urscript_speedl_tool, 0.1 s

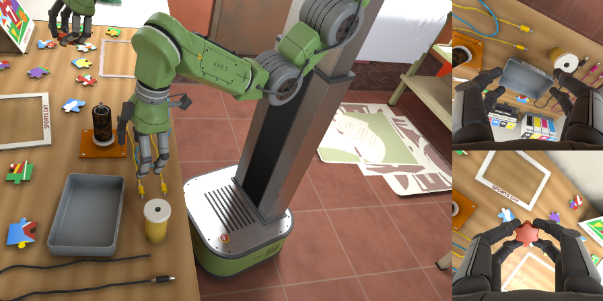R -348 512 894, -35 93 -15, -77 -19 61, 19, tips 19 -18 145, 18 16 145, -18 15 144, -18 -16 145. L -84 532 513, -12 99 -5, 54 3 -84, 82, tips 19 49 146, 18 -49 147, -18 -48 147, -18 49 147. Base. Camera 706, 13 68 72, 98 -18 0

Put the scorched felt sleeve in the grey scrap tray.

speedl(in_tool([0.000, 0.000, 0.000, 0.00, 0.00, 0.00]), a=5) # right
rq_move(248) # right
set_thumb([0.000, 0.000, 0.000]) # right
set_index([0.000, 0.000, 0.000]) # right
set_middle([0.000, 0.000, 0.000]) # right
set_ring([0.000, 0.000, 0.000]) # right
speedl(in_tool([-0.018, -0.235, 0.015, 0.10, -0.30, 0.44]), a=5) # left
rq_move(89) # left
set_thumb([0.000, 0.000, 0.000]) # left
set_index([0.000, 0.000, 0.000]) # left
set_middle([0.000, 0.000, 0.000]) # left
set_ring([0.000, 0.000, 0.000]) # left
set_base([0.000, 0.000, 0.00])
